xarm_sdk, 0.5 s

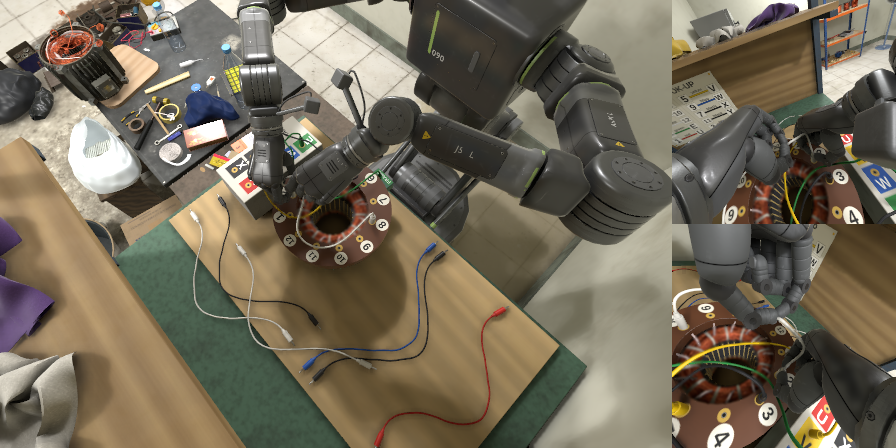R 547 -29 176, -13 25 -96, 86 50 2, 1, tips 18 34 107, 19 56 108, 7 45 63, -10 43 56, -22 42 51. L 538 14 258, 16 -38 -91, -99 0 -17, 0, tips 18 -40 107, 20 -51 108, 6 -45 63, -10 -43 56, -22 -42 51. Base. Camera 687 294 832, -23 -29 -93, -74 67 -2
right.set_servo_cartesian([546.9, -29.2, 176.3, 179.1, -16.3, 120.5])
right.set_gripper_position(10)
right.move_thumb(18.3, 34.1, 106.6)
right.move_index(18.6, 55.8, 108.0)
right.move_middle(6.6, 44.6, 63.3)
right.move_ring(-10.4, 43.1, 56.5)
right.move_little(-21.8, 41.5, 50.8)
left.set_servo_cartesian([538.0, 14.2, 257.7, -169.3, -22.0, -93.8])
left.set_gripper_position(0)
left.move_thumb(18.5, -40.4, 106.6)
left.move_index(19.6, -51.0, 107.7)
left.move_middle(6.4, -44.7, 62.7)
left.move_ring(-10.0, -43.1, 56.0)
left.move_little(-21.9, -42.0, 50.7)
base.move(0.0, 0.0, 0.0)

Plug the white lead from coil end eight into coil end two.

right.set_servo_cartesian([544.4, -31.6, 159.0, 179.9, -16.2, 120.3])
right.set_gripper_position(0)
right.move_thumb(21.1, 60.8, 87.6)
right.move_index(24.7, 30.7, 88.1)
right.move_middle(6.6, 44.6, 63.2)
right.move_ring(-10.4, 43.0, 55.5)
right.move_little(-21.4, 41.5, 50.7)
left.set_servo_cartesian([538.7, 14.1, 257.6, -169.4, -22.0, -93.8])
left.set_gripper_position(5)
left.move_thumb(19.8, -57.4, 94.6)
left.move_index(22.4, -35.1, 95.8)
left.move_middle(6.4, -44.8, 62.6)
left.move_ring(-10.1, -43.3, 55.9)
left.move_little(-21.5, -42.0, 50.6)
base.move(0.0, -0.1, 0.0)
